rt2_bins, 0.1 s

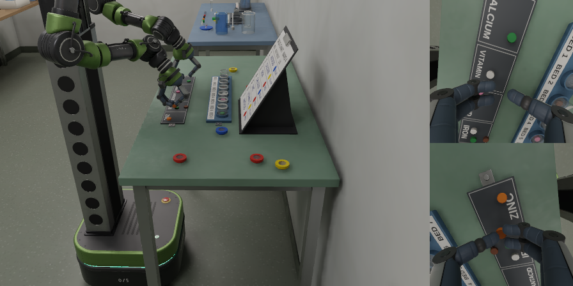R 270 -89 40, 6 -1 -100, -98 21 -6, 5, tips 0 -12 129, 12 10 131, -12 11 130. L 290 171 60, 7 2 -100, 98 20 7, 17, tips 0 17 129, 12 -17 130, -12 -17 130. Base. Camera 500 -1462 655, -5 87 -49, 100 4 -2

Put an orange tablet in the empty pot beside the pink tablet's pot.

0 142 131 134 128 128 128 255 128 128 128 128 128 128 128 128 128 125 128 120 128 128 128 220 128 128 128 128 128 128 128 128 128 128 128 128
